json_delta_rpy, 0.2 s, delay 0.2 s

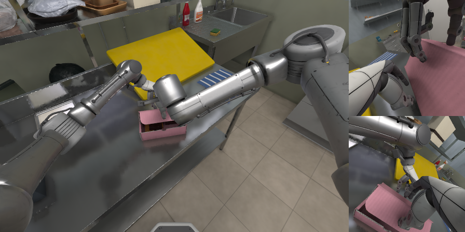R 584 56 1004, 6 2 -100, 98 19 6, 60, tips 12 13 134, 26 89 136, 7 89 135, -11 43 71. L 686 77 919, -19 -10 -98, -21 97 -6, 16, tips 15 -28 134, 16 -74 136, 7 -47 80, -10 -43 71. Base. Head 0 49. Camera 135 1 1477, 66 0 -75, 0 -100 0

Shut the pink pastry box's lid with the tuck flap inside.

{"right": {"position": {"x": 8.1, "y": 2.1, "z": -13.1}, "rotation": {"roll": -0.1, "pitch": 1.6, "yaw": 0.0}, "grip": 0.58}}
